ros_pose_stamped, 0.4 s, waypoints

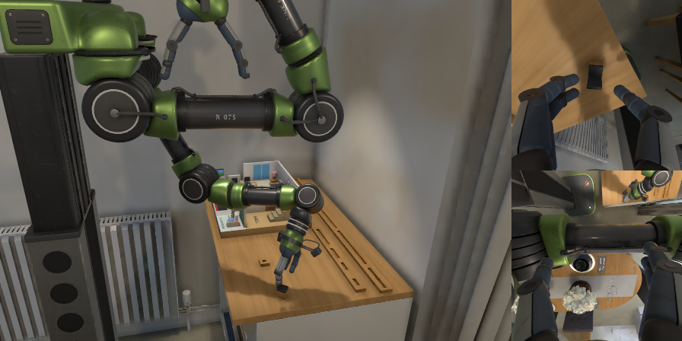R 243 -240 1540, 0 0 -100, 100 0 0, 126, tips 0 -75 146, 12 74 147, -12 74 147. L 463 -92 937, -13 11 -98, -66 -75 0, 51, tips 0 34 145, 12 -34 147, -12 -34 147. Base. Camera 169 -982 1636, 21 90 -37, 97 -22 1
right_pose: {position: {x: 0.2428, y: -0.2401, z: 1.5397}, orientation: {x: -0.707, y: -0.707, z: 0.000, w: 0.001}}
right_gripper: {position: 0.1261}
right_thumb: {thumb_x: 0.0000, thumb_y: -0.0748, thumb_z: 0.1456}
right_index: {index_x: 0.0115, index_y: 0.0736, index_z: 0.1467}
right_middle: {middle_x: -0.0115, middle_y: 0.0736, middle_z: 0.1467}
left_pose: {position: {x: 0.4630, y: -0.0918, z: 0.9371}, orientation: {x: -0.931, y: 0.354, z: 0.082, w: 0.030}}
left_gripper: {position: 0.0505}
left_thumb: {thumb_x: 0.0000, thumb_y: 0.0340, thumb_z: 0.1454}
left_index: {index_x: 0.0115, index_y: -0.0337, index_z: 0.1467}
left_middle: {middle_x: -0.0115, middle_y: -0.0335, middle_z: 0.1467}
base: {forward: 0.0000, left: 0.0000, turn_left: 0.000}

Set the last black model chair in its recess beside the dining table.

right_pose: {position: {x: 0.2431, y: -0.2402, z: 1.5396}, orientation: {x: -0.707, y: -0.707, z: 0.001, w: 0.000}}
left_pose: {position: {x: 0.4635, y: -0.0905, z: 0.8970}, orientation: {x: -0.930, y: 0.358, z: 0.080, w: 0.028}}
left_gripper: {position: 0.0364}
left_thumb: {thumb_x: 0.0000, thumb_y: 0.0262, thumb_z: 0.1454}
left_index: {index_x: 0.0115, index_y: -0.0261, index_z: 0.1468}
left_middle: {middle_x: -0.0115, middle_y: -0.0259, middle_z: 0.1468}
base: {forward: 0.0000, left: -0.0001, turn_left: 0.000}
